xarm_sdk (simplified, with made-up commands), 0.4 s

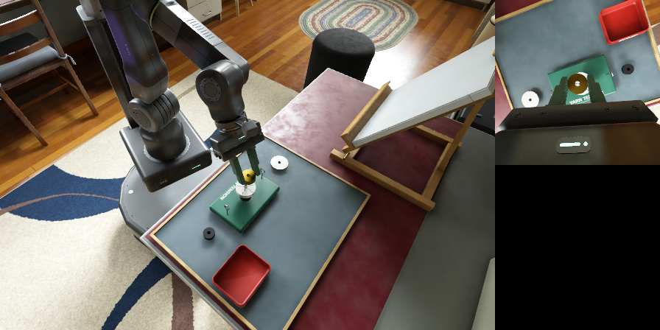R 472 89 130, 45 3 -89, 7 -100 0, 34. Camera 797 -129 670, -51 34 -79, 54 84 1
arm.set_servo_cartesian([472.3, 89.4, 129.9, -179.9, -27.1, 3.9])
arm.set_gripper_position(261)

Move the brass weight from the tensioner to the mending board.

arm.set_servo_cartesian([511.0, 149.9, 105.9, -180.0, -26.9, 9.3])
arm.set_gripper_position(206)
